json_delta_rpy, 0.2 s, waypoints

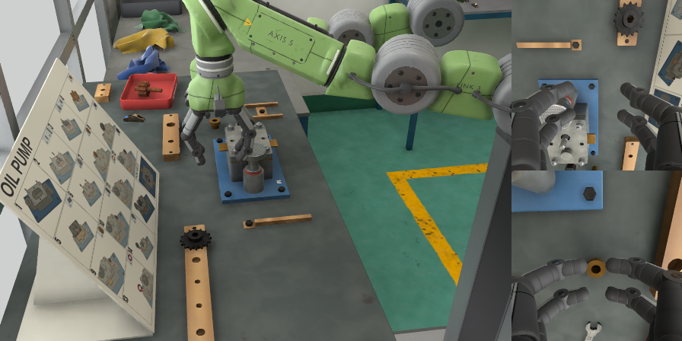R 550 -304 35, 0 0 -100, 100 1 0, 18, tips 18 -17 131, 18 17 130, -18 17 130, -18 -17 130. L 553 15 122, 0 -1 -100, 100 -2 0, 53, tips 19 35 147, 18 -34 147, -18 -35 147, -18 35 147. Base. Camera 584 834 606, -10 -84 -54, -99 12 -2

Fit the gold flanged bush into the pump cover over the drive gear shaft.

{"right": {"position": {"x": -0.3, "y": -0.4, "z": 0.0}, "rotation": {"roll": 0.1, "pitch": -0.2, "yaw": 0.0}, "thumb": {"thumb_x": 0.0, "thumb_y": -0.3, "thumb_z": -0.1}, "index": {"index_x": 0.0, "index_y": -0.6, "index_z": 0.0}, "middle": {"middle_x": 0.0, "middle_y": -0.5, "middle_z": 0.2}, "ring": {"ring_x": 0.0, "ring_y": 0.5, "ring_z": 0.0}}, "left": {"position": {"x": 21.6, "y": 41.0, "z": -13.7}, "rotation": {"roll": 0.4, "pitch": -0.3, "yaw": 1.4}, "thumb": {"thumb_x": 0.0, "thumb_y": 0.1, "thumb_z": 0.0}, "index": {"index_x": 0.0, "index_y": -0.2, "index_z": 0.0}, "middle": {"middle_x": 0.0, "middle_y": -0.1, "middle_z": 0.0}, "ring": {"ring_x": 0.0, "ring_y": 0.2, "ring_z": 0.0}}, "base": {"forward": 0.1, "left": 0.1, "turn_left": 0.0}}
